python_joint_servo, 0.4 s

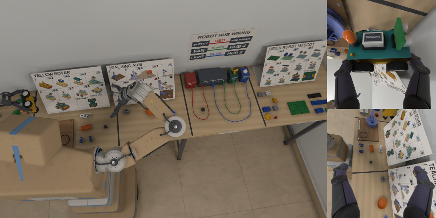R joints 118 68 -94 118 -59 34 156, 367 -221 334, 15 66 -73, 98 -1 19, 126, tips 0 -86 139, 0 85 140. L joints 103 60 -125 80 -30 38 -33, 482 348 154, 27 -63 -73, 93 37 2, 126, tips 0 71 146, 0 -71 146. Torso joints 525. Base. Camera -205 -472 1437, 42 -2 -91, -3 -100 1
right.servo_j([2.067, 1.183, -1.649, 2.067, -1.024, 0.586, 2.714])
right.gripper.move(0.126)
right.move_thumb(0.000, -0.086, 0.139)
right.move_index(0.000, 0.085, 0.140)
left.servo_j([1.790, 1.053, -2.178, 1.392, -0.531, 0.665, -0.580])
left.gripper.move(0.126)
left.move_thumb(0.000, 0.071, 0.146)
left.move_index(0.000, -0.071, 0.146)
torso.move(0.525)
base.move(0.000, 0.000, 0.000)

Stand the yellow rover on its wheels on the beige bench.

right.servo_j([2.061, 1.183, -1.652, 2.066, -1.020, 0.582, 2.711])
right.move_index(0.000, 0.086, 0.139)
left.servo_j([2.079, 1.154, -2.117, 1.616, -0.806, 0.644, -0.392])
left.gripper.move(0.111)
left.move_thumb(0.000, 0.024, 0.149)
left.move_index(0.000, 0.000, 0.141)
torso.move(0.528)
